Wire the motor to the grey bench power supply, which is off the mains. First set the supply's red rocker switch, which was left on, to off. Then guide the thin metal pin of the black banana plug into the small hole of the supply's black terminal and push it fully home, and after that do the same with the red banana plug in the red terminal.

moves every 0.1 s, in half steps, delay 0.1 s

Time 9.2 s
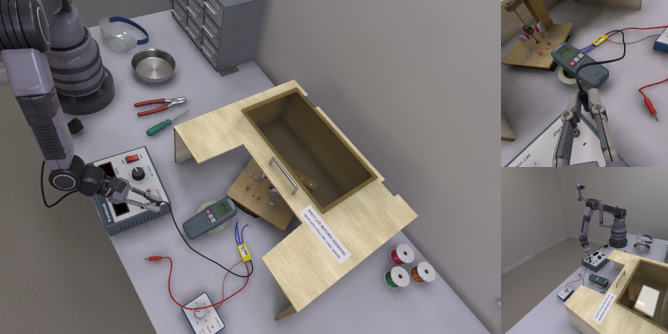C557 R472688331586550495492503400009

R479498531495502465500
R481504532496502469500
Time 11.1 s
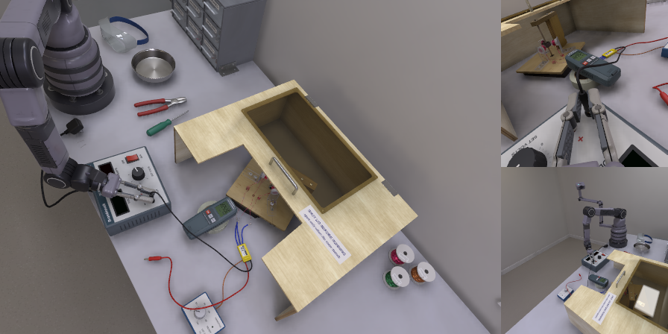C557 R467695338596527491491500400009

R498518500
R500516500
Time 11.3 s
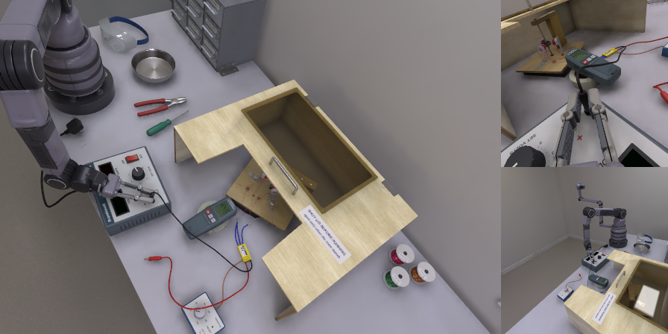C557 R467696338596526492491500400009

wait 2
R500506500
R500502500
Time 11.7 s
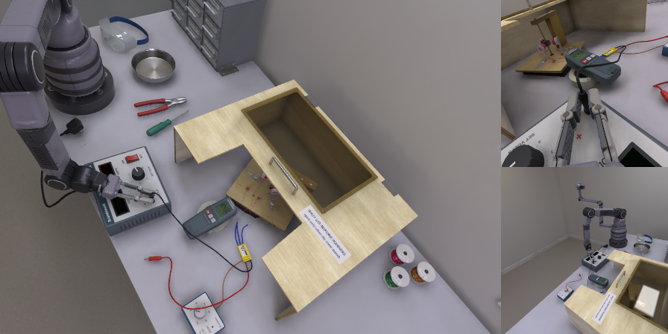C557 R467697338596526492491500400009

R500500500
R498498500
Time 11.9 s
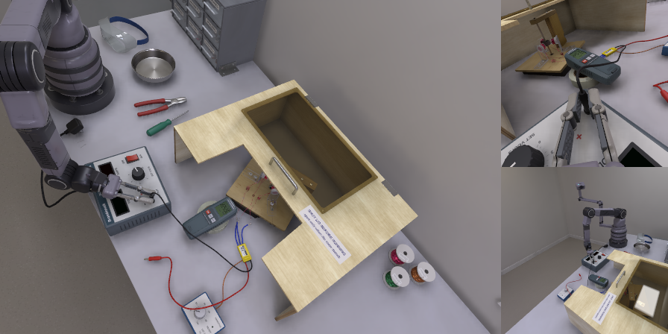C557 R467697338596527491491500400009

hold
hold
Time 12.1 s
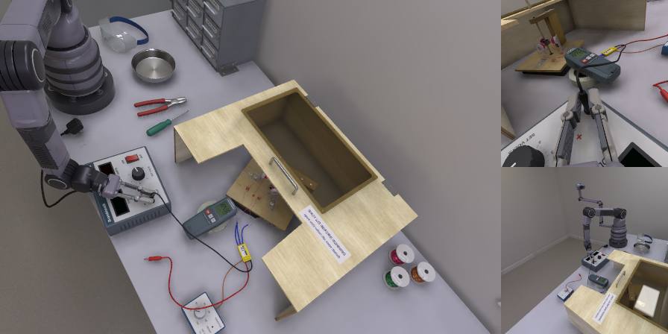C557 R467697338596527491491500400009

hold
R498500500500500500511
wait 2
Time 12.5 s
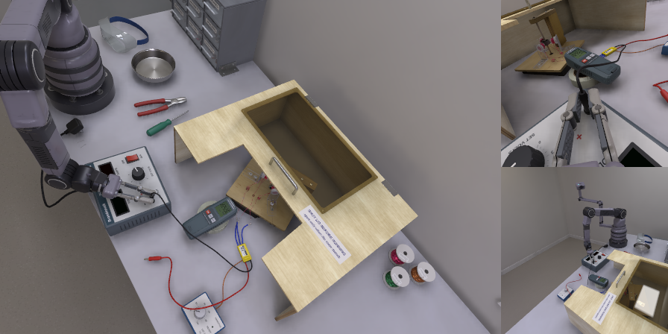C557 R467697338596527491491500400010

hold
R498500500
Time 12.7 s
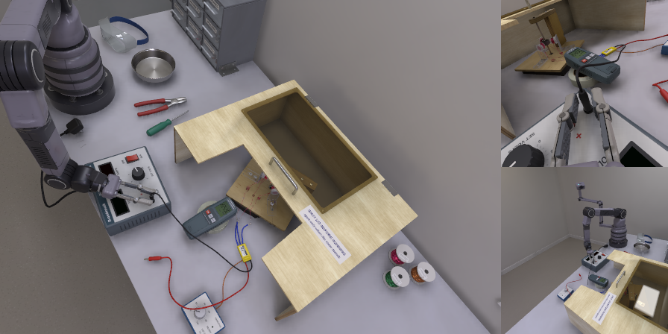C557 R466697338596527491491500400020

R486496498
R475492494502502502500
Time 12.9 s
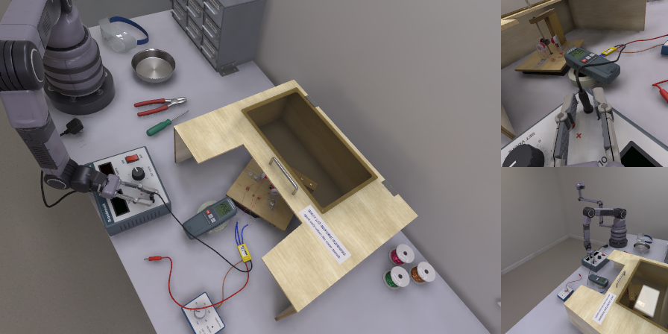C557 R466697338596527491491500400021

R470492482500502514500
R472492468498500526500
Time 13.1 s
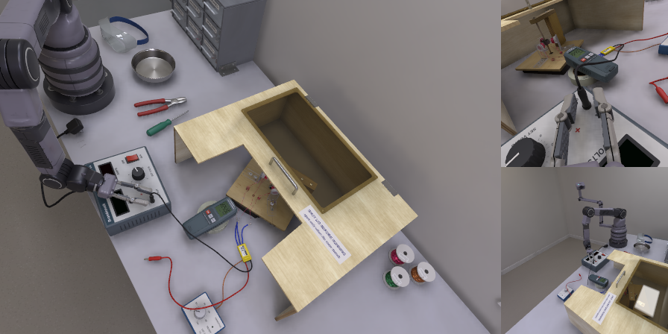C557 R463696338596528491490500400021

R484494468500498532500
R496496471499494536500
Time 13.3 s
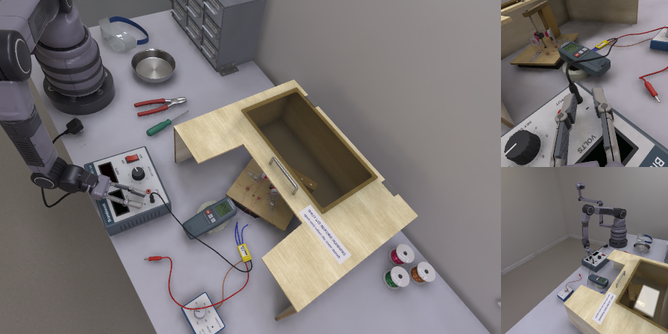C557 R460695334593537491491499400021

R504496474497492536500
R510496475497494536500
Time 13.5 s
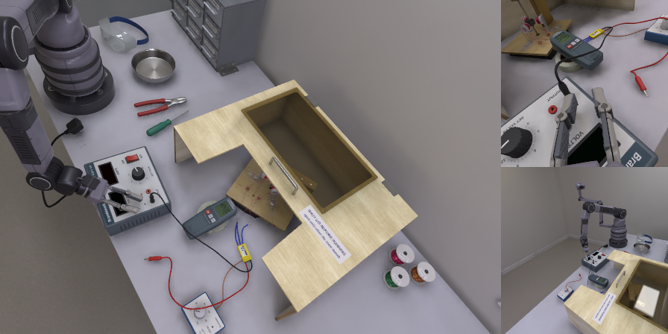C557 R460695331587549493493497400021

R511498477497494534500
R513498478495494534500
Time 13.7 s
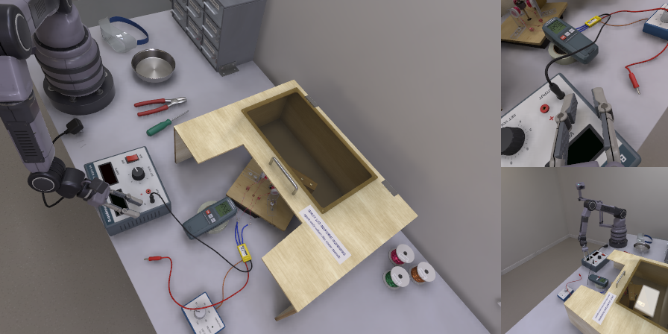C557 R461694328580560494496495400021

R515498478495494536500
R517500480497496536500
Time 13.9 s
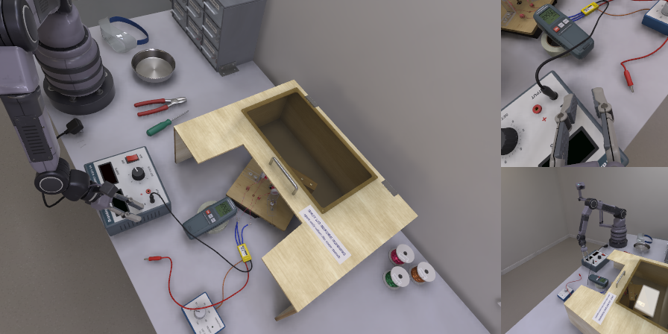C557 R462694326571570495499494400021

R519500480497498536500
R519502478495498536500
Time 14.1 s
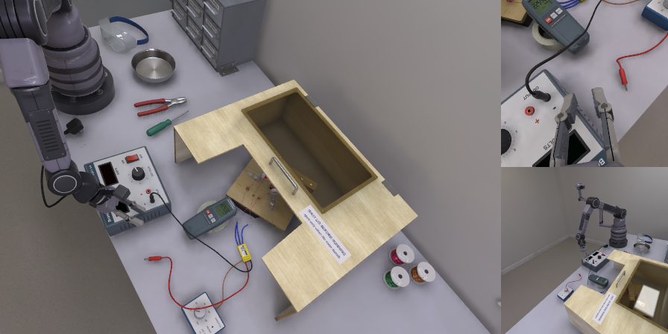C557 R464694324561579495502492400021

R519504478495498534500
R519504478495500536500
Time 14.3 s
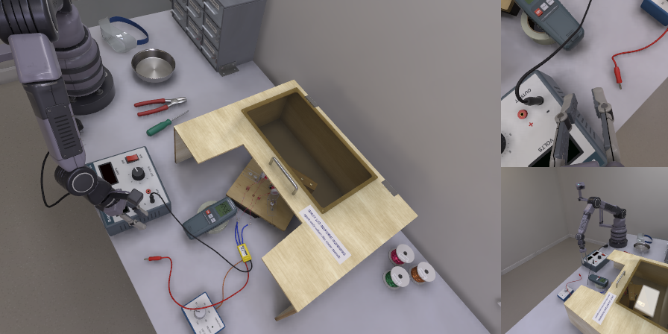C557 R466694321550587494504491400021

R519504478493502535500
R517506478491504535500
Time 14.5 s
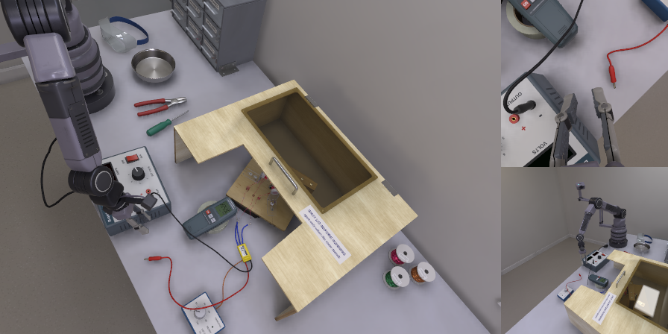C557 R468694319538592493506490401021

R517508478491508535500
R519508478491508533500
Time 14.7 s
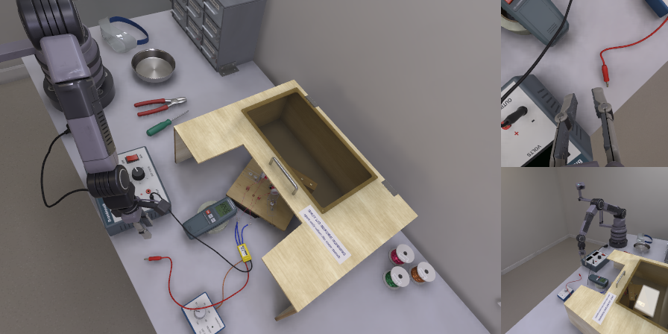C557 R470695316525596489506487401021

R517510478489510533500
R517510476487512533500
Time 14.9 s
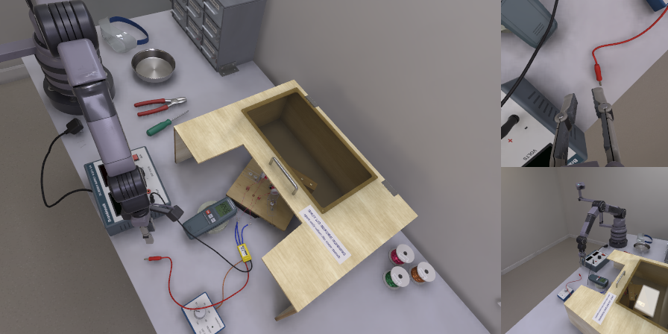C557 R473696314512598486505485401021

R517514476488514531500
R515520478486514528500
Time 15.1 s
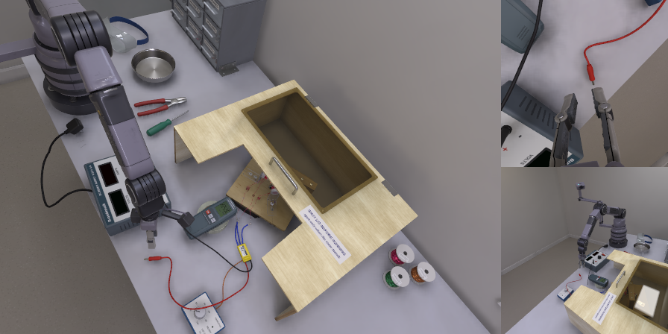C557 R475697311499598481503481402021

R508526483489512521500
R504530488494508513500
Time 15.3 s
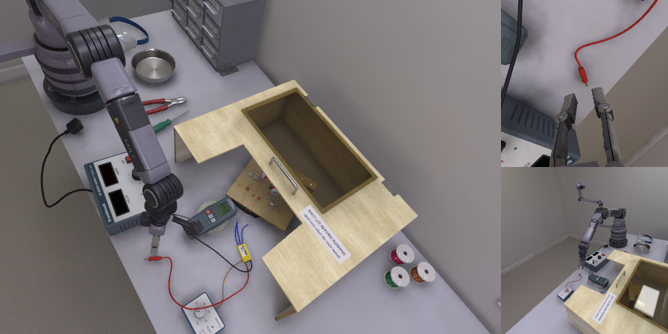C557 R477699309487596477500476403021

R501520494
hold
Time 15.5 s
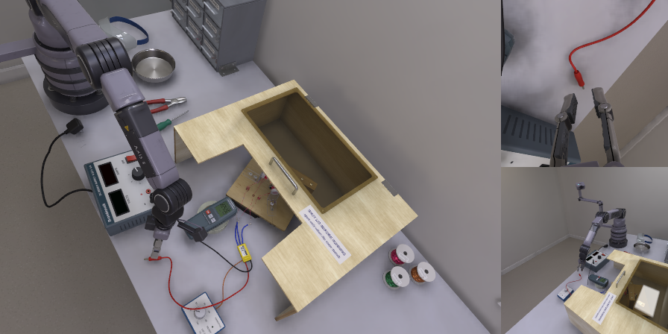C557 R477702308481595475498474403021

hold
hold
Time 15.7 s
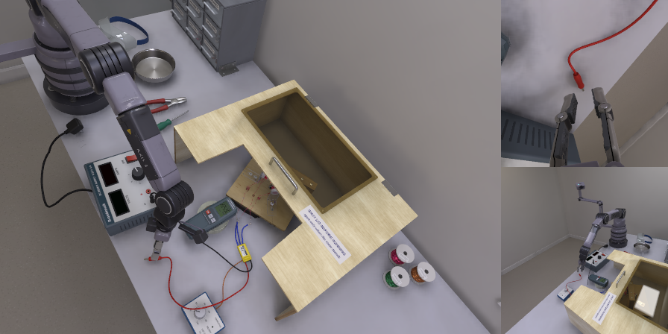C557 R477703307481595475498474404021

R502514498500500502500
R502528498
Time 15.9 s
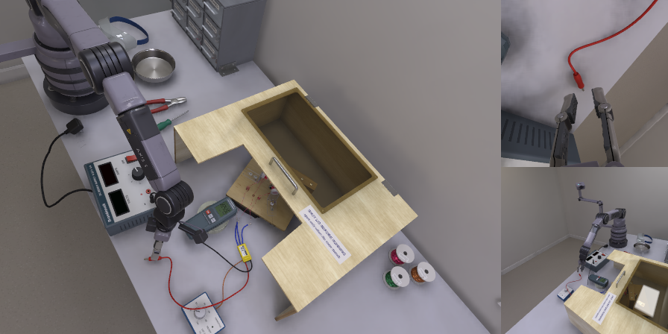C557 R477703307481595475498474404021

R500534500500500502500
R500534498
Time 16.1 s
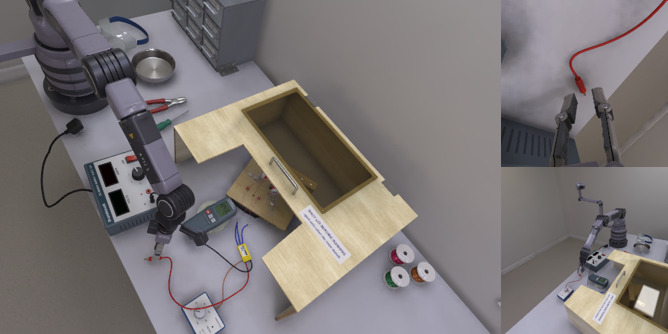C557 R477707307480595475498474404021

R501530496
R498524498
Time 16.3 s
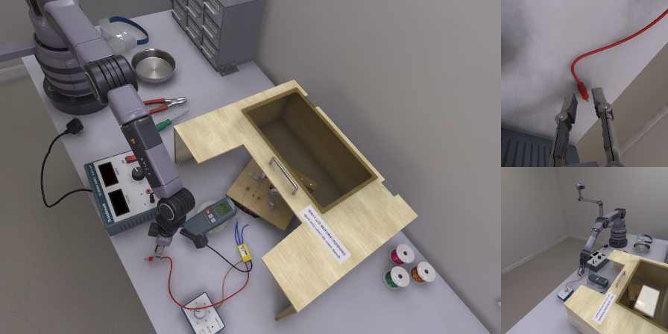C557 R477711307479594475498474404021

R498516498
R498510498
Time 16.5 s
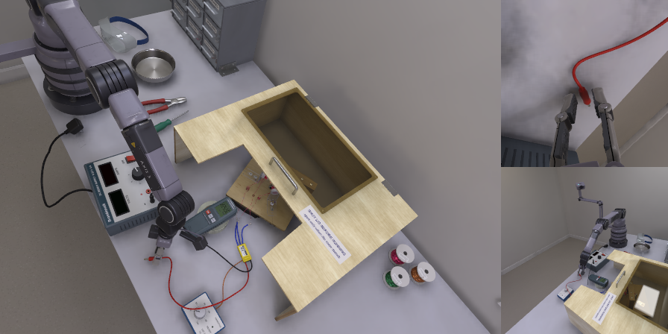C557 R477713307479594475498474404021

R498506498
R500502500
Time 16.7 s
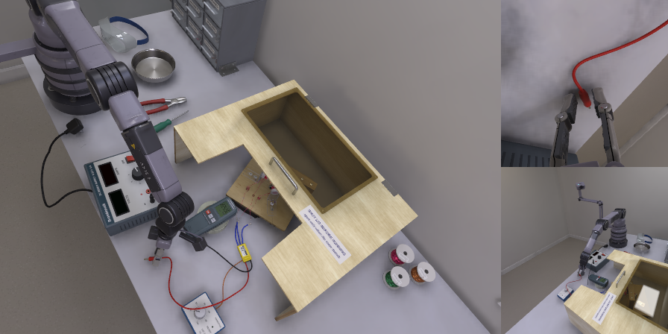C557 R477714306479594474498474404021

hold
R500500500500500500479
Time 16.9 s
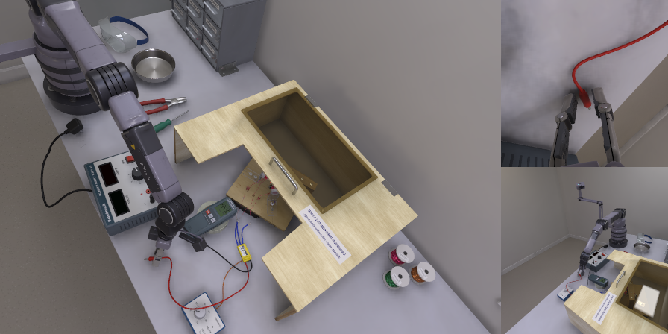C557 R477714306479594474498473404021

hold
R500500500
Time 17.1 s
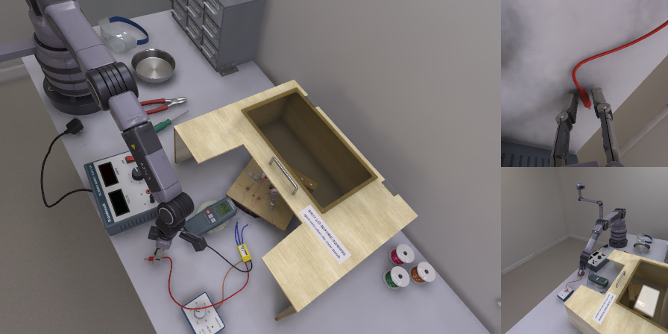C557 R477714306479594474498473404017

hold
hold
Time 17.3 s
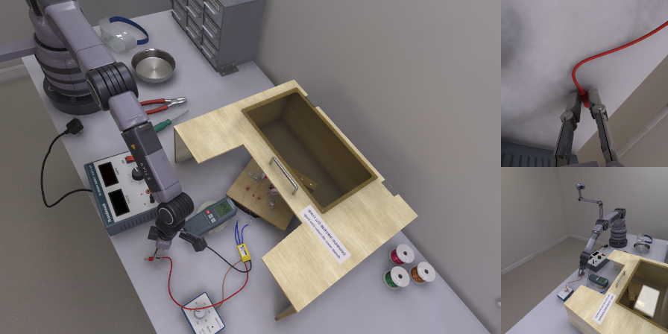C557 R477714306479594474498474404010

hold
R500496502
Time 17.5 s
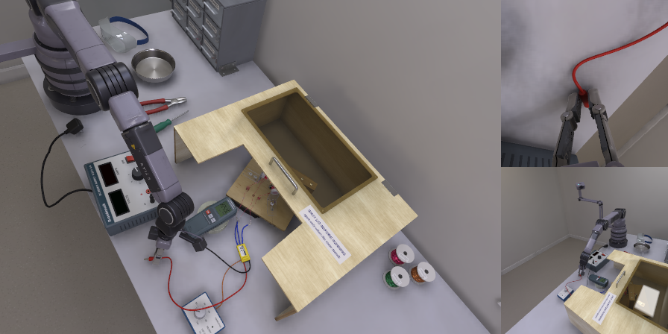C557 R477714306479594474498473404010

R499476506
R496454514504498499500
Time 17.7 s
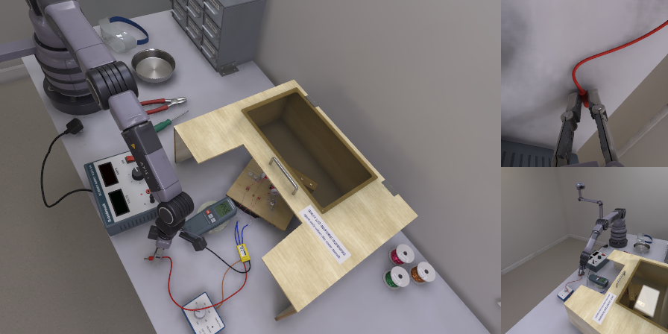C557 R477713307479594475498474404009

R491442521510494487500
R486440526512490475500
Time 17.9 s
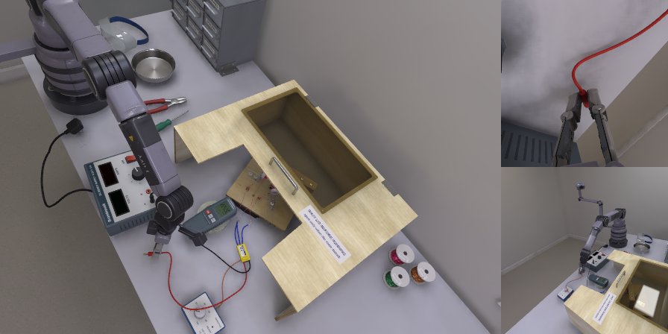C557 R476708309481595476499476403009

R484446528512490469500
R482456528513492465500
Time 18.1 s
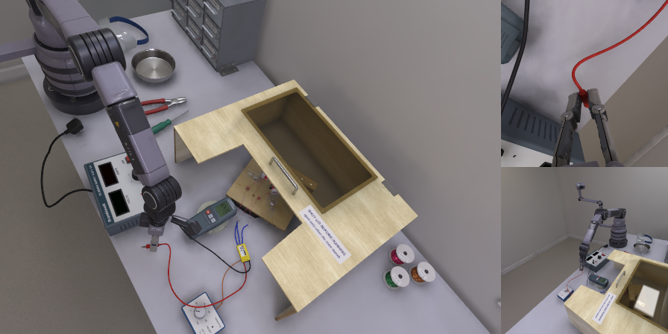C557 R475701312493598480501480402009

R482462526511494465500
R482466526511494465500
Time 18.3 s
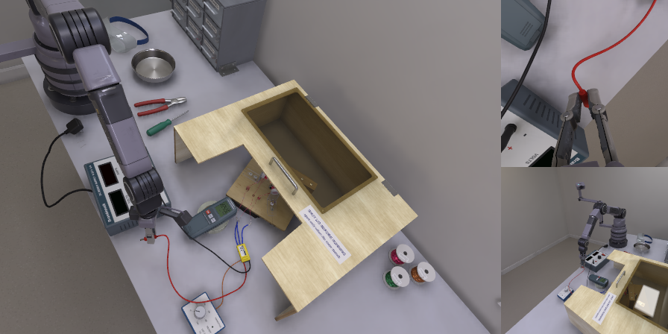C557 R473696314507599484501484401009

R480472526511496465500
R480474526511498465500
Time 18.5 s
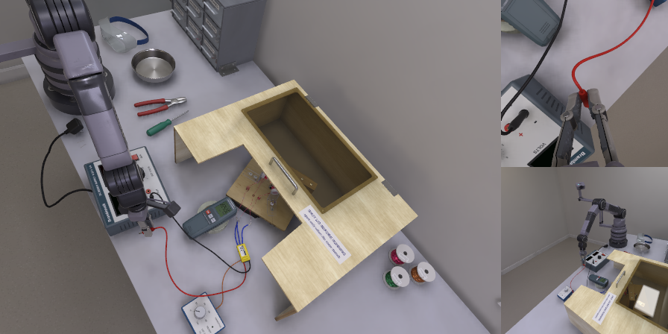C557 R471693317520597488501488401009

R478480529509500465500
R475486531507504465500
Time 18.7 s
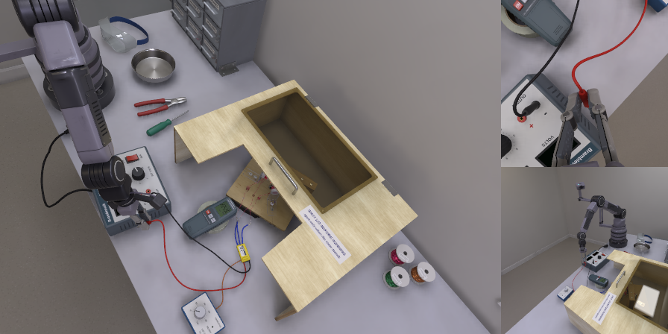C557 R468690320533594492500491400009

R474488531503506464500
R474488531499508465500
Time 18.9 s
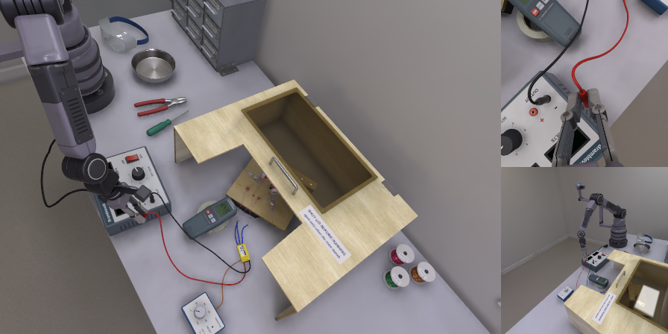C557 R465689324545589493496494400009

R474492531497512465500
R475494531497514465500
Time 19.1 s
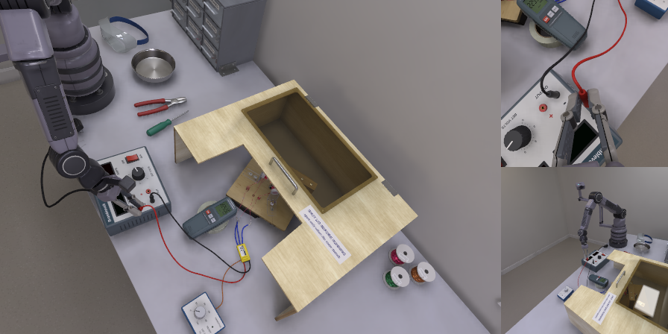C557 R462687327556582490492494401009

R479498533497514465500
R485500534496514467500
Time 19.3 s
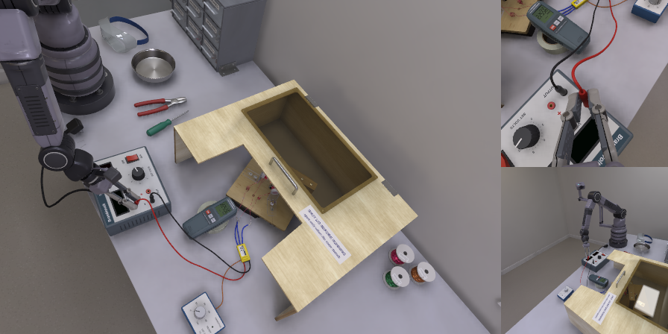C557 R459687331566574486485494401009

R495500534496512467500
R503502537497510465500
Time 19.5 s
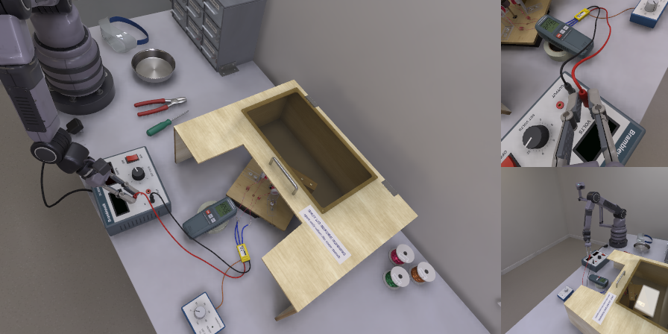C557 R458687335573565481479495402009

R514502542498508467500
R522504543498506473500
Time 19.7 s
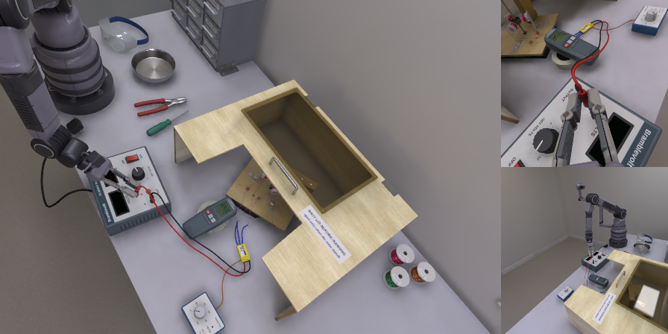C557 R459687339581555478475497403009

R520510533500502484500
R512514518
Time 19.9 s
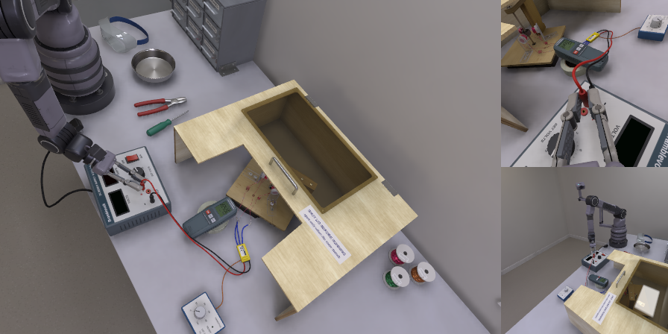C557 R461688344585547476473498404009

R505510509502498498500
hold
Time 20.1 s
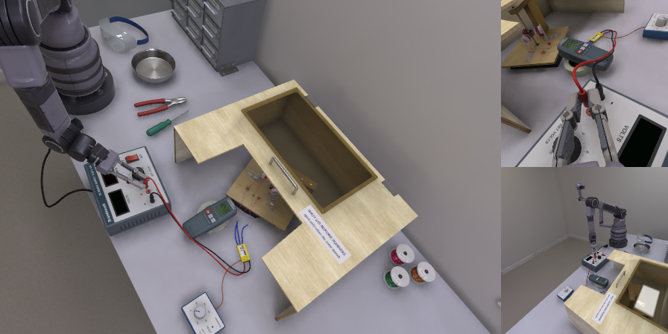C557 R462690345585547476474500404009

hold
hold
R502506500498500500500
